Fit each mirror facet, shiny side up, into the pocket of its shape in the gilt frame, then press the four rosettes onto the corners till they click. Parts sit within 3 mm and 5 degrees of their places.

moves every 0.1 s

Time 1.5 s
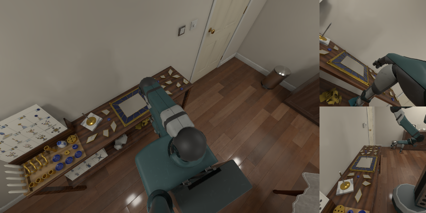C560 R489723337476588540462453580096t515488623i521606624m504606625e487627351 E474560

hold
R500501500
R500503500e500503500
R500507500e500507500
R500510500e500510500
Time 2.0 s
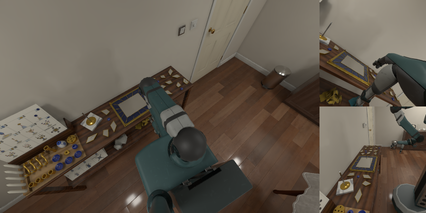C560 R489723337476588540462453580096t515488623i521606624m504606625e486627351 E474560

R500513500e500513500
R500516500e500516500
R500519500e500519500
R500521500e500521500
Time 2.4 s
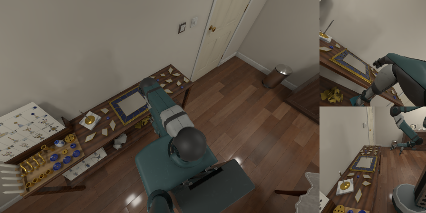C560 R489723337476588540462453580096t515488623i521606624m504606625e487627350 E474560

R500524500e500524500
R500524500e500524500
R500524500e500524500
R500523500e500523500
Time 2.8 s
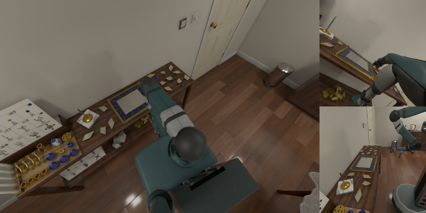C560 R489724337476588540462453580096t515488623i521606624m504606625e487628350 E474560

R500523500e500523500
R500522500e500522500
R500521500e500521500
R500521500e500521500
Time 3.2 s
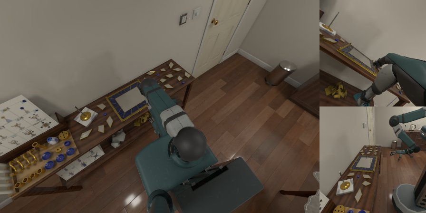C560 R489724337476588540462453580096t515488623i521606624m504606625e487628350 E474560

R500520500e500520500
R500519500e500519500
R500519500e500519500
R500519500e500520500
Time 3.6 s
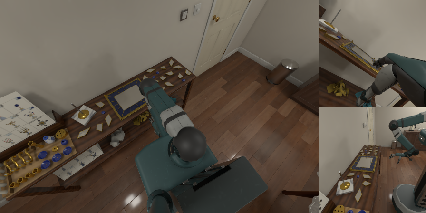C560 R489725337476588540462453580096t515488623i521606624m504606625e487628350 E474560

R500521500e500521500
R500521500e500521500
R500522500e500522500
R500521500e500521500
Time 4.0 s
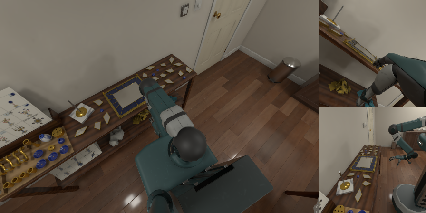C560 R489724337476588540462453580096t515488623i521606624m504606625e487628350 E474560

R500520500e500520500
R500520500e500520500
R500520500e500520500
R500519500e500520500
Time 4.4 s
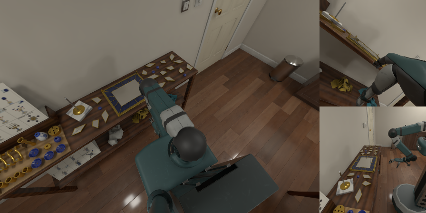C560 R489725337476588540462453580096t515488623i521606624m504606625e487628350 E474560

R500521500e500521500
R500521500e500521500
R500521500e500521500
R500522500e500522500
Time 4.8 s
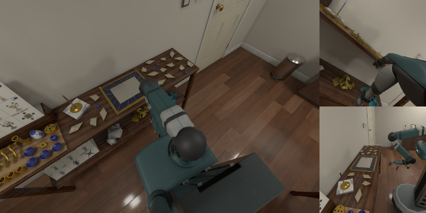C560 R489724337476588540462453580096t515488623i521606624m504606625e487628350 E474560

R500522500e500523500
R500522500e500522500
R500521500e500521500
R500521500e500521500
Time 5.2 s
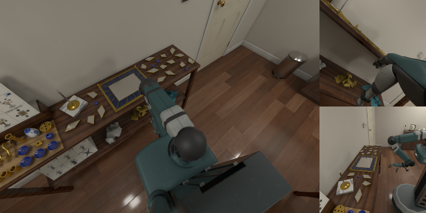C560 R489724337476588540462453580096t515488623i521606624m504606625e487629350 E474560

R500521500e500522500
R500522500e500522500
R500521500e500522500
R500521500e500522500
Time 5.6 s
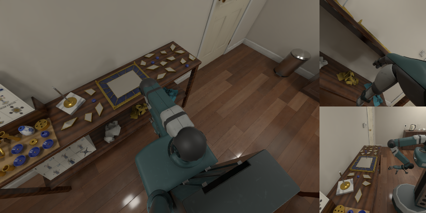C560 R489724337476588540462453580096t515488623i521606624m504606625e487628350 E474560

R500522500e500522500
R500522500e500522500
R500521500e500522500
R500519500e500520500
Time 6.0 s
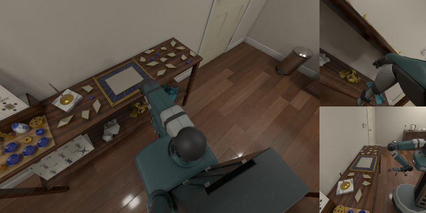C560 R489724337476588540462453580096t515488623i521606624m504606625e486629350 E474560

R500517500e500517501
R500514500e500514501
R501510500
R501507500e500507500
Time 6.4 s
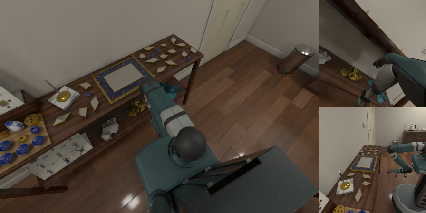C560 R489722337476588540462453580096t515488623i521606624m504606625e487627351 E474560

R500504500
hold
hold
hold
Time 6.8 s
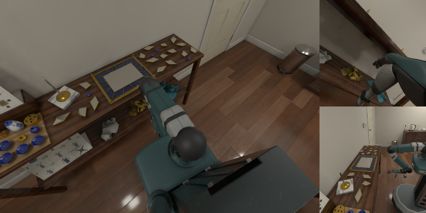C560 R489723337476588540462453580096t515488623i521606624m504606625e486627351 E474560

R500502500
R500507500e500507500
R500513500e500513500
R500514500e500515500
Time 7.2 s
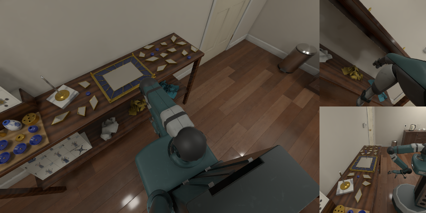C560 R489723337476588540462453580096t515488623i521606624m504606625e486627350 E474560

R500510500
hold
hold
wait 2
E505499
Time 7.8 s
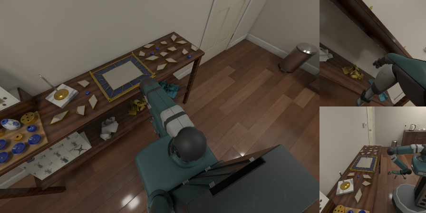C560 R489723337476588540462453580096t515488623i521606624m504606625e487627350 E474560

E523496
E550492
E582487
E612482
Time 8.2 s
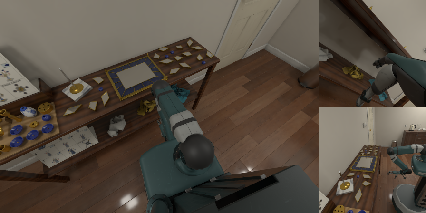C558 R507724337483588544477453585096t515488623i521606624m504606625e507628350 E484558

E636478
E651475
E658474
E655474
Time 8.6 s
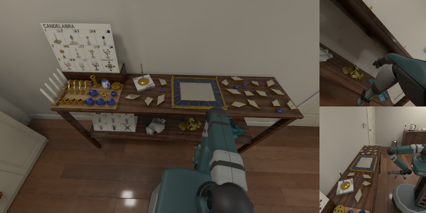C553 R568726311511588545530453583096t515488623i521606624m504606625e576630322 E519552

E642476
E621480
E593485
E559490
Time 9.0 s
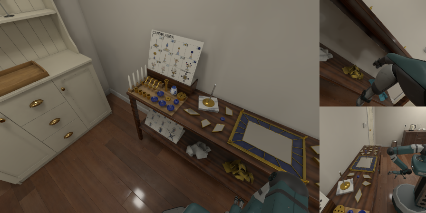C547 R602728261534588532570453554096t515488623i521606624m504606625e614632266 E551547

hold
hold
hold
hold
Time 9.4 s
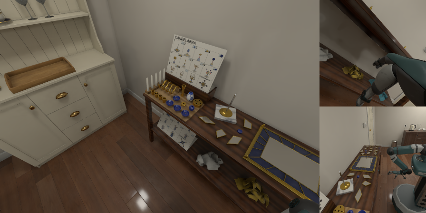C546 R605729250537588529575453547096t515488623i521606624m504606625e618632254 E557546

hold
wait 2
B501500498
B503500492
B506500483
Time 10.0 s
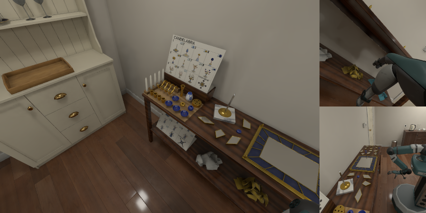C546 R605728250537588529575453547096t515488623i521606624m504606625e617632254 E557546

B508500475
B511500468
R500500499 B514500461
B517499454
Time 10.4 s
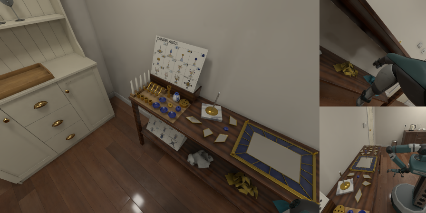C546 R605729250537588529575453547096t515488623i521606624m504606625e616632255 E557546

B518499447
B520499442
B523499437
B525498431
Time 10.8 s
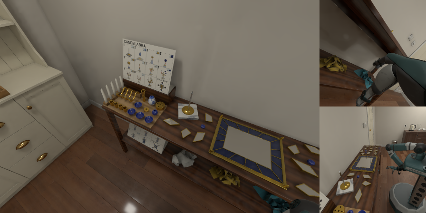C546 R605728250537588529575453547096t515488623i521606624m504606625e618632254 E557546

R501500500 B526498426
B527498424
B528498422
B529498419
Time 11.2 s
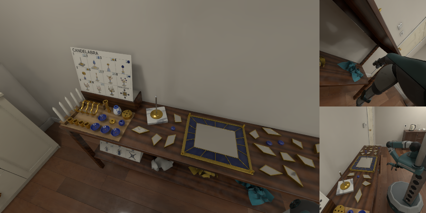C546 R605728250537588529575453547096t515488623i521606624m504606625e615632255 E557546

B529498418
B530497416
B530497416
B529497419
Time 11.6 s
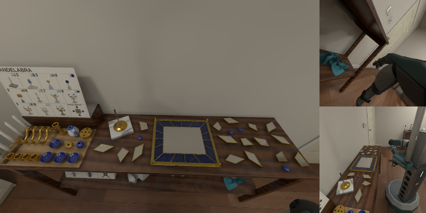C546 R605729250537588529575454547096t515488623i521606624m504606625e615632255 E557546

B529498420
B528498422
B527498424
B526498427
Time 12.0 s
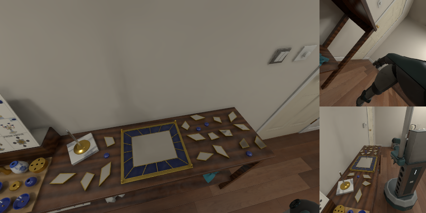C546 R605729250537588529575454547096t515488623i521606624m504606625e615632255 E557546

B525498432
B523498437
B520498442
B518498448
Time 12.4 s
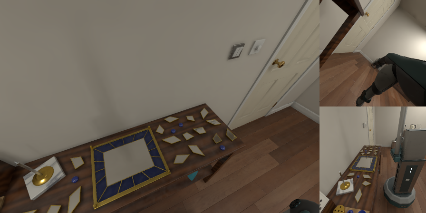C546 R605729250537588529575454547096t515488623i521606624m504606625e616632255 E557546

B516499455
B514499461
B512499467
B509499474
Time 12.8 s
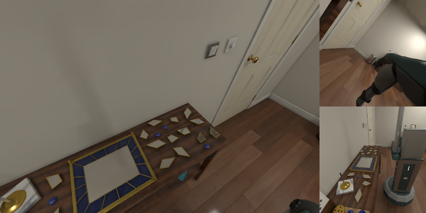C546 R605729250537588529575453547096t515488623i521606624m504606625e617632254 E557546

R500500500 B506499483
R499500500 B503499490
hold
hold
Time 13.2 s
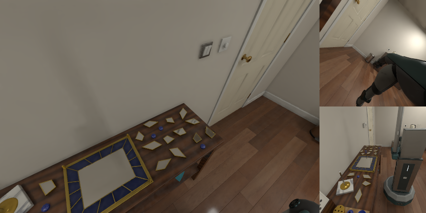C546 R605729250537588529575454547096t515488623i521606624m504606625e618632254 E557546

hold
B500500500
Ri498500500m500488501
Ri496500500m500457488
Ri495500500m501441464
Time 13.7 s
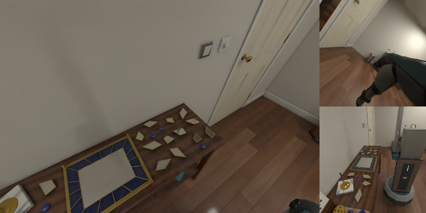C546 R605729250537588529575453547095t515488623i519606624m504590625e618632254 E557546

Rm502455454
Ri498500500m502479464
Rm501495484
Rm500498493
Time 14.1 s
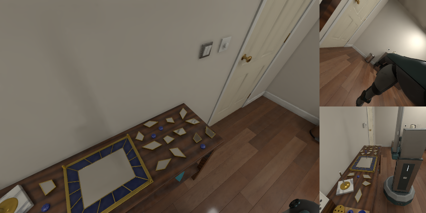C546 R605729250537588529575453547072t515488623i516605624m506544579e618632254 E557546

Rm500499495
R501498503500499500500
R502494509499497500500
R504487519498494500500t500510501i499490501
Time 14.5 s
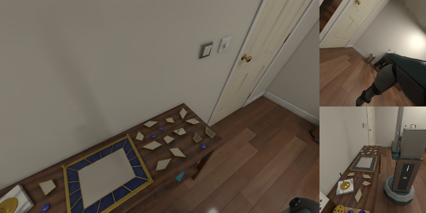C546 R605727252536589529574454549072t515488623i516605624m506543574e617630255 E557546

R507480531498491500500t500512501i499489501
R509474539497490500500t500513501i500492501
R510471543497489501500t500505500i500494500
R510470545497490501500t500503500
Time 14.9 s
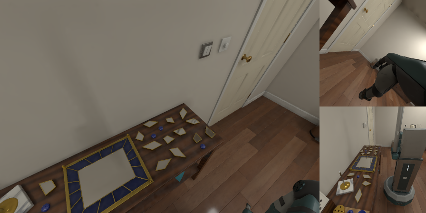C546 R609717267532590530567456560053t515501624i515594625m506543574e611608264 E557546

R509470546497490500500t500508501i500490501m500500498
R509469546497491500500t500501500i500499500m500501500
R509469546497492500500i500501500m500500501
R509470546497492500500m500500501
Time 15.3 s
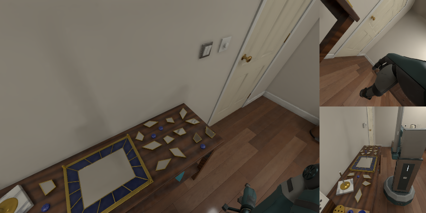C546 R613704287528591530558459571048t515504625i515589626m506544574e599582265 E557546

R509470546496492500500
R509469547496493500500
R509469546497494500500
R507470545497494499500
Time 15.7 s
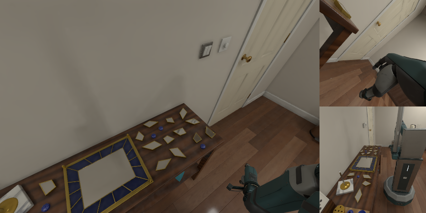C546 R617691307525593527550463579050t515502624i515591625m506544574e588565260 E557546

R500471542497493499500
R489471536496492499500
R475472530496490499500
R464473525495488499500
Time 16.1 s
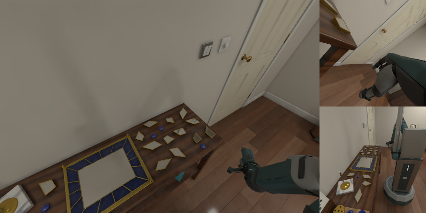C546 R613679323523594525539468586050t515502624i515591625m506544574e578556257 E557546

R458473523495487499500
R455474521495487499500
R454475520495486498500
R452477520495486498500
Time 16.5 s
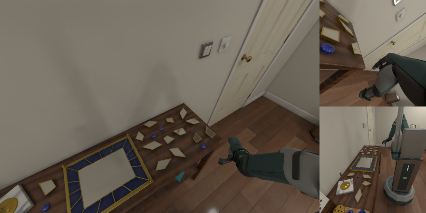C546 R595668331521595522520474594050t515502624i515591625m506544574e566548252 E557546

R449481518495486499500
R447487514495486498500
R445493511495485498500
R443498509495485498500
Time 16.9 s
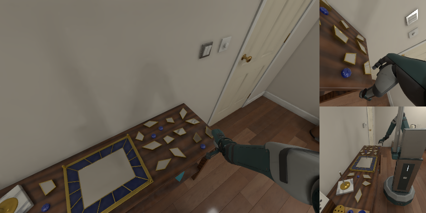C546 R574662338520596519498481598050t515502624i515591625m506544574e557545249 E557546

R442500508496484497500
R442501508496484497500
R442502508495485497500
R442503508495485497500
